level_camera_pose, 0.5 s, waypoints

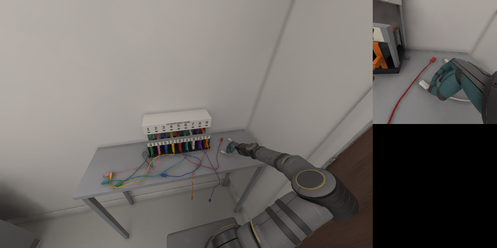R 260 612 552, -53 83 19, 35 0 94, 0, tips 14 34 90, 16 43 92, 5 36 61. Base. Camera 1504, 0 59 81, 100 0 0
R565653388447583519535500594000t500500500i500500500m500500500 B500500500

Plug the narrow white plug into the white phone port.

R561656389448580530550500586011t500489501i498513500m500500501
